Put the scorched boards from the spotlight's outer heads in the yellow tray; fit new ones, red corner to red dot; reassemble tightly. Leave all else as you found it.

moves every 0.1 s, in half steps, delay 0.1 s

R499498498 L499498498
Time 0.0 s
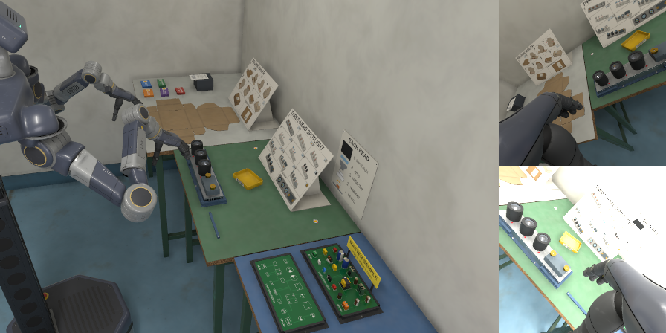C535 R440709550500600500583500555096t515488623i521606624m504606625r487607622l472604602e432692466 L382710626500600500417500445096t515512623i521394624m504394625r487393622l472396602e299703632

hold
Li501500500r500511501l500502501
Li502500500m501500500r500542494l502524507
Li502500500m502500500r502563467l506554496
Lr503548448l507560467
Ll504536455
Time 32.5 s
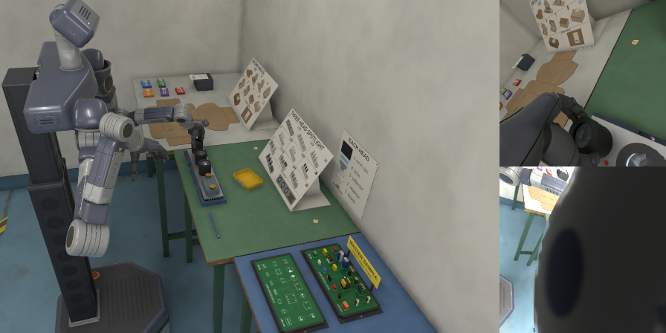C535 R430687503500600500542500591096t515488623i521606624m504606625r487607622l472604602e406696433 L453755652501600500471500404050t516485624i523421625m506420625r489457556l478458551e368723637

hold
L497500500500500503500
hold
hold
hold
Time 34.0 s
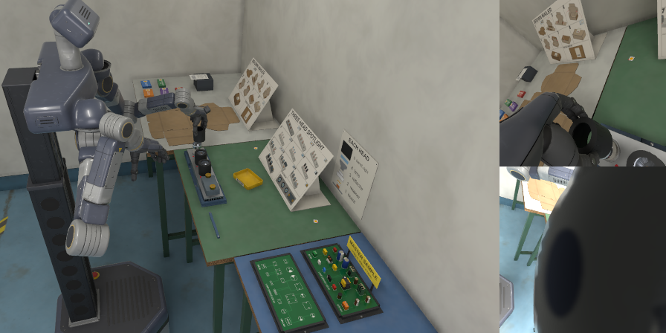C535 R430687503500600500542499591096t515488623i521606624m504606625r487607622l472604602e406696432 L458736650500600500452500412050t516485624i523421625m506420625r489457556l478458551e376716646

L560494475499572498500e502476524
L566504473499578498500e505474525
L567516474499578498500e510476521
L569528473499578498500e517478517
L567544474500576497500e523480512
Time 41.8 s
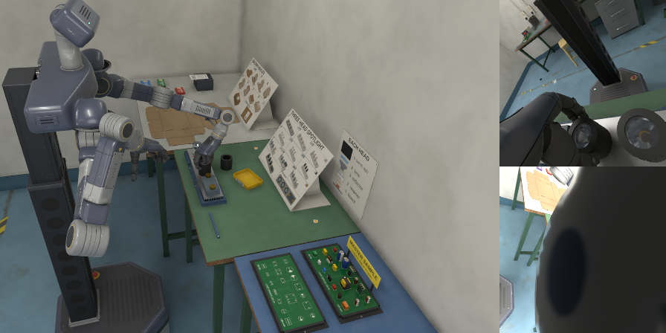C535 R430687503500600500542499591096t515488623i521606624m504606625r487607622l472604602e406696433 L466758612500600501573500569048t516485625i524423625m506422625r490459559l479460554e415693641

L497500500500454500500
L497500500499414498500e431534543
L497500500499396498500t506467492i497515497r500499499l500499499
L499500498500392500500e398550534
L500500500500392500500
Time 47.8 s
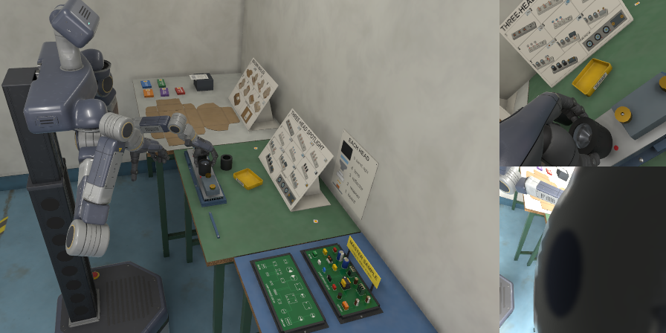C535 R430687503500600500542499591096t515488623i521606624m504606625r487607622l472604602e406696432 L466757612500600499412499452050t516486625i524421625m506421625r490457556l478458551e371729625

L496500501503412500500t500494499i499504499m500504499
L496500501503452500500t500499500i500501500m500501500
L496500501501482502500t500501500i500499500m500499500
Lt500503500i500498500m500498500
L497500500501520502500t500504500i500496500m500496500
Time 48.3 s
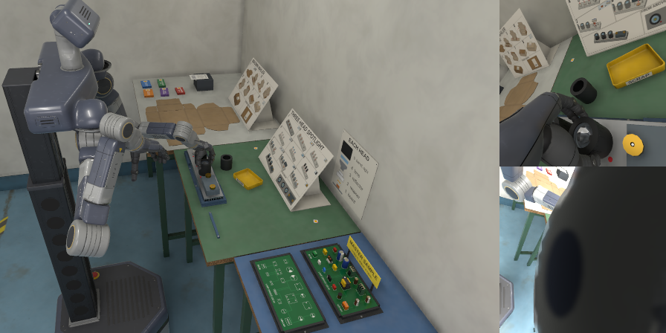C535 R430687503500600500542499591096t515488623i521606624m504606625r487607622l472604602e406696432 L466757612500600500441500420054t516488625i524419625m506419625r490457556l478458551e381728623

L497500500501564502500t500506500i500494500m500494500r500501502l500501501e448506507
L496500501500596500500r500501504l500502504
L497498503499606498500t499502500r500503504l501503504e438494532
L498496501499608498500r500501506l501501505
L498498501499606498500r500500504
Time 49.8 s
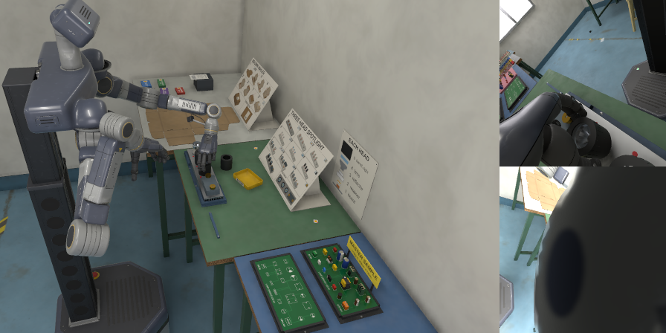C535 R430687503500600500542499591096t515488623i521606624m504606625r487607622l472604602e406696433 L465757612499600500534500594065t515493625i524413625m506413625r490459566l478461560e404697649

L500498500499594498500t500496500i500505500m500505500l501500500
L497498500500556500500t500496500i500505500m500505500e546474471
L496500501500520500500t500496500i500505500m500505500
Lt500501500i500504500m500505500
Lt500493499m500503499l500500499
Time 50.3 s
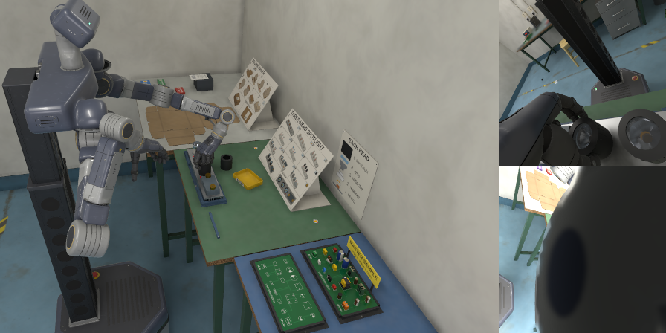C535 R430687503500600500542499591096t515488623i521606624m504606625r487607622l472604602e406696433 L466757612500600499573501569053t515489625i524421625m506420625r490459566l479461559e415692642

Lt501481497i499507499m500507498r500500497l500500498
Lt502470494i499513498m500512497l500500497
Lt502474495i499511498m500511497r500500497
Lt502476495i499513498m500513497r500500497l501500498
L497498500502468499500t501480497i499511499m500511498l501499498
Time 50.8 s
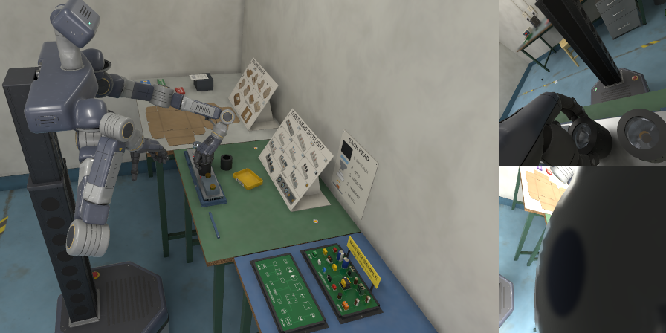C535 R430687503500600500542499591096t515488623i521606624m504606625r487607622l472604602e406696433 L466757612500600500572501569049t515486624i524422625m506421625r490460562l479461556e415692642

L497498500502424499500t501483498i499509499m500509499r500500497l501499498
L497498500500400500500t501485498i499507499m500507499l500500498e415540546
L498500501500394500500t501487499i499506500m500506499r500499497l500500498
L498500501500392500500t501489499i499505500m500505499l500500498e396548529
L498500501500392500500t501491499r500499498l500499498
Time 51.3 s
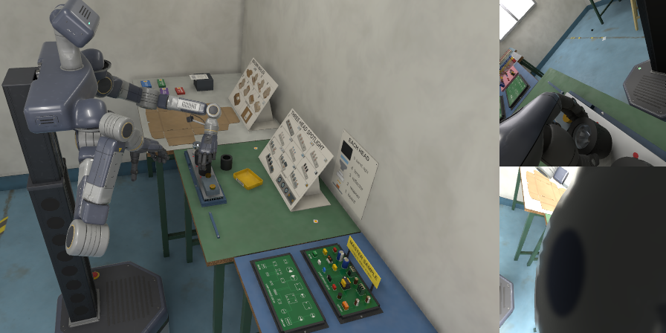C535 R430687503500600500542499591096t515488623i521606624m504606625r487607622l472604602e406696432 L466757612499600500492500600050t515486624i524422626m506421625r490459558l479460553e393703652

L497500503502394499500i500505499m500505499
L497500503502394499500m500506499r499499499l500499499e409544488
L496500501500394500500t502491499i499506499
L497500500501396502500t502489499i499507499m500508499r500499499
L497500500503398500500t502488499i499508499r500499499
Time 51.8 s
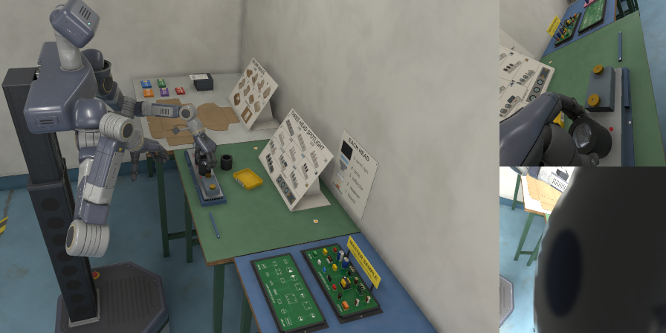C535 R430687503500600500542499591096t515488623i521606624m504606625r487607622l472604602e406696432 L466757612499600499411499546050t515486624i524422625m506420625r490458556l478459551e370716647

L498500501503398500500
L498500501503396500500
L496500501503394500500i499507499
L496500501501392502500e547524441
L496500501503392503500
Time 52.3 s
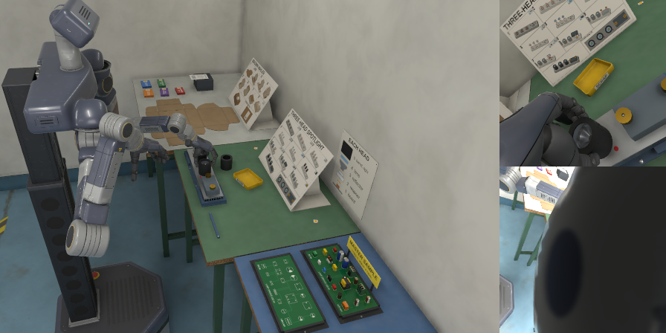C535 R430687503500600500542499591096t515488623i521606624m504606625r487607622l472604602e406696432 L466757612500600499413499450050t516486625i524422625m507421626r490457556l478459551e372729626

L496500501504416502500t500494500i499503500m500504500
L496500501503456500500t499500500i500501500m500501500
Lt500501500i500499500m500498500
Lt500502500i500497500m500497500
L496500501500524503500t500503500i500496500m500496500e484500509
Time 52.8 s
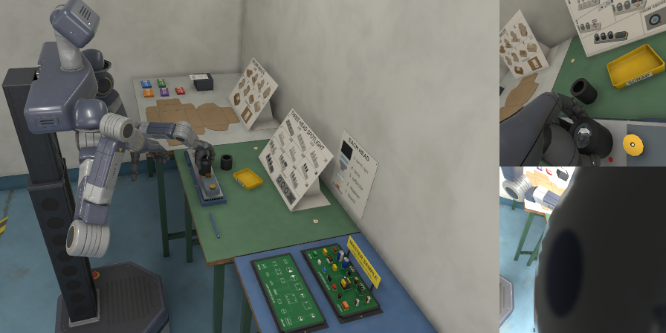C535 R430687503500600500542499591096t515488623i521606624m504606625r487607622l472604602e406696432 L466757612500600500440500420054t516488625i524420625m507419626r490457556l478459551e381728624

L497500500498568501500t500506500i500493500m500494500r500501502l500501502
L497500500500598500500r500503503l501503503e429502521
L497498500500606497500t500503500r500502506l500502505
L498498501499606498500r500501504e465470567
L498498501499604498500t499500500i499500500l500500502
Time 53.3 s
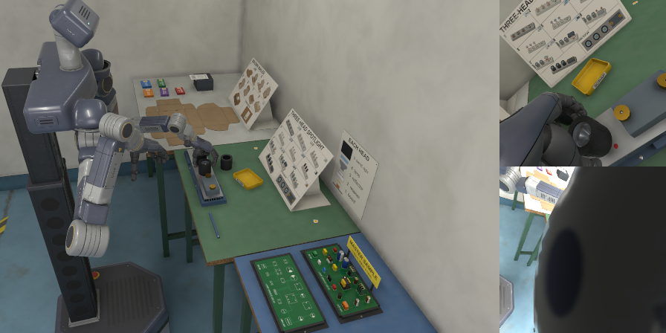C535 R430687503500600501542499591096t515488623i521606624m504606625r487607622l472604602e406696432 L466757612499600500400499492066t516494625i524413625m507413626r490460561l478461556e368726633

L497500503498604501500r500500502l501500502
L497500503498604501500r500500502
L498498501497604500500r500500502l501500502
L500496500497604500500r500500502l500500502
L500496500499606498500r500500502
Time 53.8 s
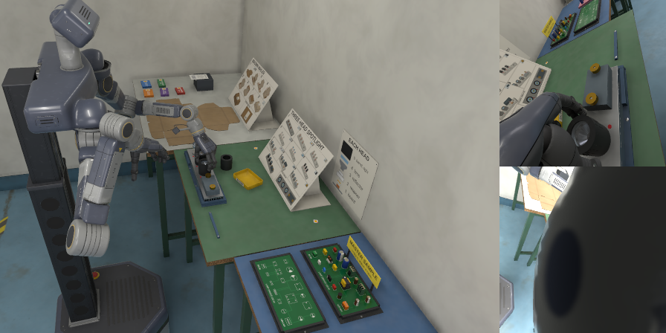C535 R430687503500600500542499591096t515488623i521606624m504606625r487607622l472604602e406696432 L465757613498600501438498579066t515494625i523413625m507413626r490460564l479461559e378709652

L499496498496608498500
L499496498497608500500r500500501
L502496499499608498500e609448480
L500498500500608500500t500501500
L499498498500606500500t500495500i500503500m499504499r500500499
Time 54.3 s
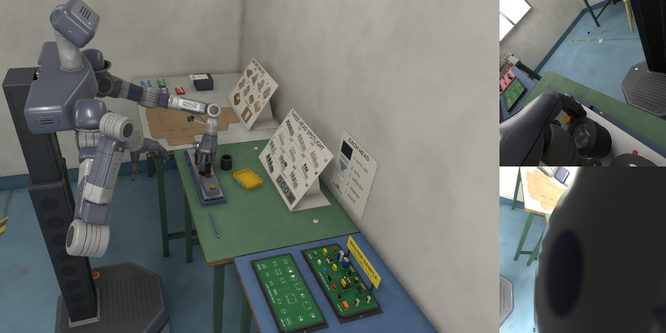C535 R430687503500600500542500591096t515488623i521606624m504606625r487607622l472604602e406696432 L466757613500600500537500593066t515494625i523413625m507413626r490460566l478461559e405696649

L499498498500590500500t500500499i500502500m499502500r500500501e580460453
L497498500500552500500t500492500i500505500m500505500r500500501
L497498503500518500500t500496500i500505500m500505500
L497500503t500495500i500505500m500505500
Lt500501500i500501500m500501500
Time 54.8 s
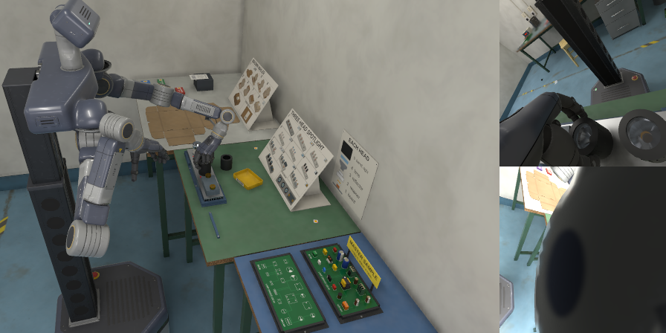C535 R430687503500600500542499591096t515488623i521606624m504606625r487607622l472604602e406696432 L466757612500600500573500569054t515488625i523420625m506420625r490460567l478461559e416691642

Lt501490499i500504500m500504499r500500498l501500499
Lt502477497i499510499m500510498r500500497l501500497
Lt503469493i499514498m500514496r500500497
L497498500500498500500t502475495i499511498m500511497r500500497l501500497
L497498500500464500500i499512498m500512497r500500497
L496500501500420500500t502480497i499510499m500510498r500500497l501499498
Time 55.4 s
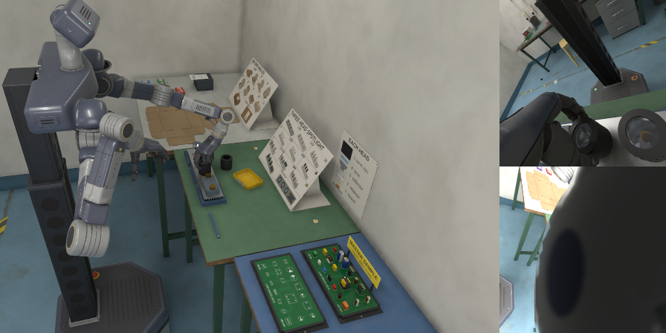C535 R430687503500600501542499591096t515488623i521606624m504606625r487607622l472604602e406696432 L466757612499600500570500572049t515486624i524421625m506421625r490460562l479461556e413692644

L496500501500398500500t501483497i499509499m500509498r500500497l500500498e410540548
L496498501500392500500t501486498i500507499m500507499l500500498
L496500501500392500500t502488498i500506499r500499497l500500498
L497500500502392499500t503489499m500506499l500499498e395546516
L497500500502394499500
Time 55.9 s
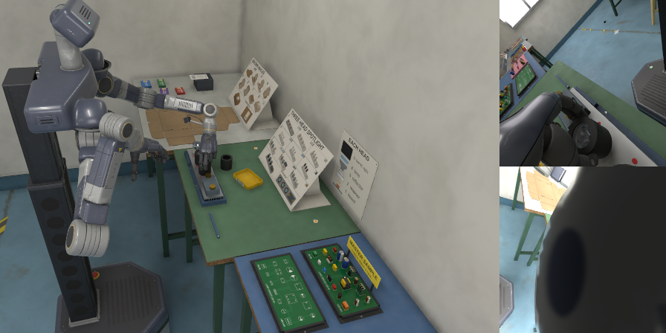C535 R430687503500600501542499591096t515488623i521606624m504606625r487607622l472604602e406696433 L466757612499600500480500598050t513486624i524421625m507421625r490460558l479461553e386704653

L496500501502398499500t503488499m499507499r499499499l500499499
L496500501500400500500t503487499i499507500m499508499l500499499
L497500500500402500500r500499499
L497500500503402500500i499508499r500499499l500499500
L497500500503400500500r500499499l500499500
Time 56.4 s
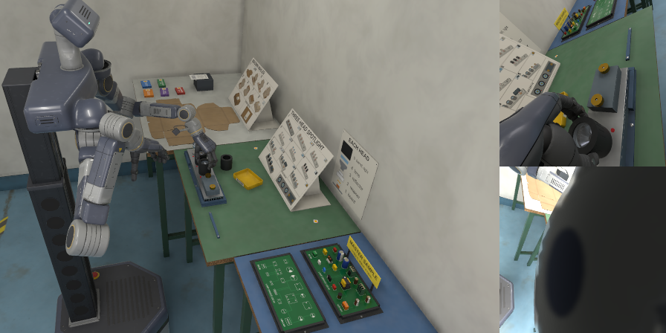C535 R430687503500600500542499591096t515488623i521606624m504606625r487607622l472604602e406696432 L466757612499600499408500539050t515486624i524421626m506421625r490458557l478459551e369717645

L497500500503396500500r500499499
L497500500503394500500e523546420
L497500500501392502500
L496500501501392502500e571510460
L497500500503412500500t500493499i500504500m500504499
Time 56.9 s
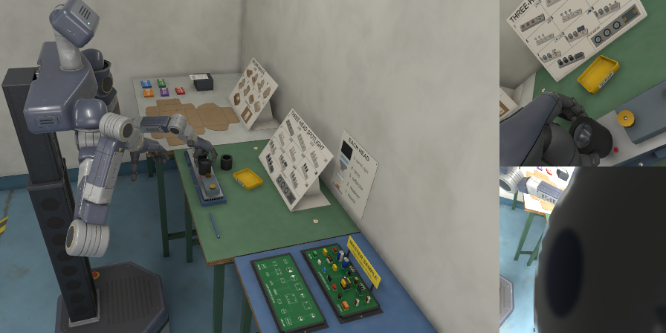C535 R430687503500600500542500591096t515488623i521606624m504606625r487607622l472604602e406696432 L466757612500600499418499443050t516486625i524421625m506421625r490457556l478458551e376728626

L497498500503452500500t500499500i500501500m500501500
L496498501501484502500t500501500i500498500m500498500
Lt500502500i500497500m500497500
L497500500501520502500t500503500i500496500m500496500
L497500500500564500500t500506500i500494500m500494500r500501502l500501501e448504513
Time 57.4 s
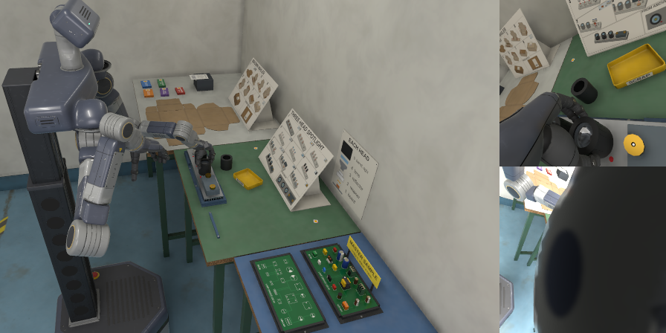C535 R430687503500600500542499591096t515488623i521606624m504606625r487607622l472604602e406696432 L466756612500600500439500421055t515488625i524418625m506419626r490457556l478458551e380728625

L497500500500596500500t500505500r500501504l501502503
L497498500499606498500l501503504e438488542
L497498500499608498500r500501506l501501505
L497498503499606498500
L498500501497602500500r500501505l500501502
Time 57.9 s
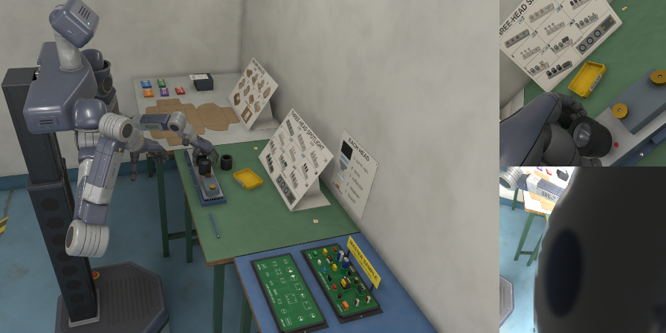C535 R430687503500600501542499591096t515488623i521606624m504606625r487607622l472604602e406696432 L465757612499600501400499500066t515494625i524413625m506413625r490459562l479461556e368722640

L498500501498602501500r500500502l500500502
L498498501499602498500r500500502l500500502
L498496501497602500500t500499500
L498496501497604500500
L500496500497606500500
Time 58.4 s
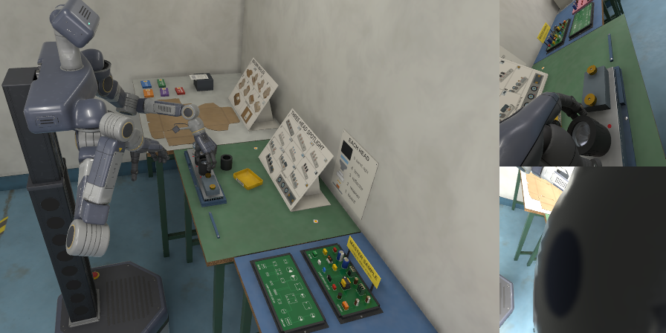C535 R430687503500600500542499591096t515488623i521606624m504606625r487607622l472604602e406696432 L465757613499600501444498583066t515493625i524413625m506413625r490460566l479461559e382706654

L500496497497606500500
L500498497499606498500e607450480
L500498500499606498500i500501500
L498498501500608500500t500494500i499503500m500503499r500500499
L499498498500598500500t500496500i500505500m500504500r499500500
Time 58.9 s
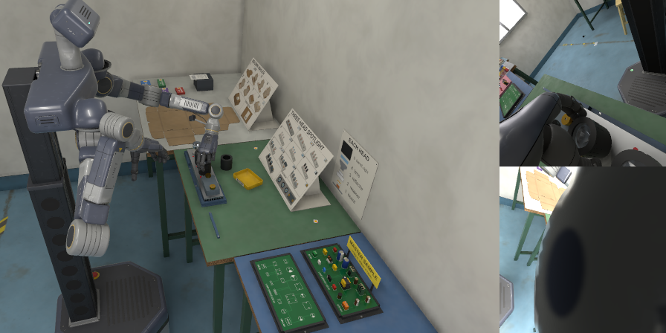C535 R430687503500600500542500591096t515488623i521606624m504606625r487607622l472604602e406696433 L466757613500600500542500591065t515493625i524414625m506413625r490460566l479461559e409694647

L499498498500560500500t500496500i500505500m500505500
L497498500500522500500t500496500i500505500m500505500
Li500505500m500505500
L497500503t500496500i500502500m500502500r501500500
Lt501485498i499506499m500506498r501500498l500500498
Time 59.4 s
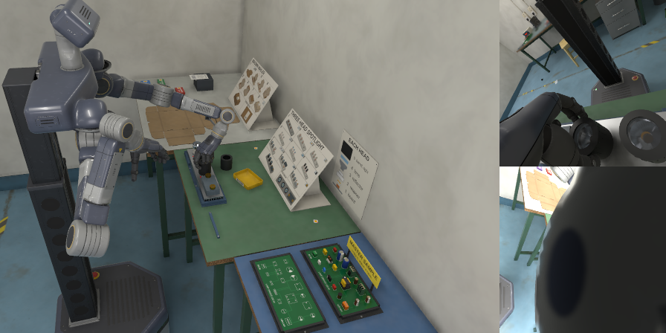C535 R430687503500600500542499591096t515488623i521606624m504606625r487607622l472604602e406696433 L466756612500600499573501569053t515488625i524421625m506420625r490460566l478461559e416691642

Lt502473495i499511498m500511497r500500497l501500497
Lt502472494i499513498m500512497r500500497
Li499514498m500514497r500500497l501499497
L496500501500502500500t501477496i499512499m500512498r500500497
Lt501480497i499510499m500510498r500500497l500500498e504492502
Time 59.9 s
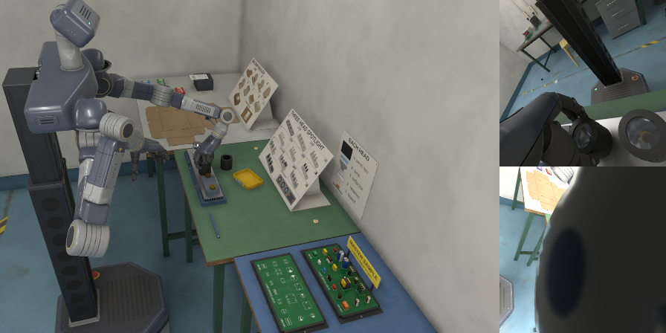C535 R430687503500600500542499591096t515488623i521606624m504606625r487607622l472604602e406696433 L466757612500600500572500569049t515485624i524422625m506421625r490460562l479460555e416691642

L496500501t501483497i499508499m500508498r500500497l500500498
Lt501487498i499506499m500506499l500499498
Lt501489499i499505500m500505500r500499497l500499498
Lt501490499i499504499
L496500501500474500500l500499499
